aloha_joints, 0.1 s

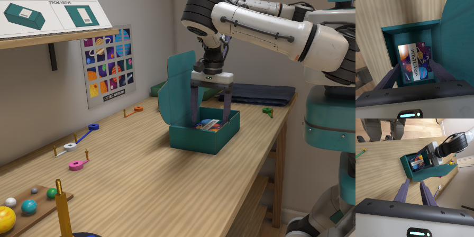R joints 110 59 -96 78 -43 89 51, 494 -252 1053, -2 66 -75, 48 66 57, 37. L joints 109 8 -111 93 -76 70 -12, 440 -11 863, 7 0 -100, 100 -3 7, 100. Torso joints 294. Base. Camera 65 983 1216, 42 -85 -31, -90 -43 -4
[1.899, 0.141, -1.946, 1.627, -1.324, 1.227, -0.203, 0.78, 1.922, 1.033, -1.683, 1.354, -0.750, 1.547, 0.890, 0.29, 0.294, 0.000, 0.000, 0.000]

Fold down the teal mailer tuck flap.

[1.949, 0.158, -1.901, 1.624, -1.272, 1.286, -0.226, 0.78, 1.901, 0.991, -1.741, 1.287, -0.590, 1.520, 1.054, 0.29, 0.294, 0.000, 0.000, 0.000]
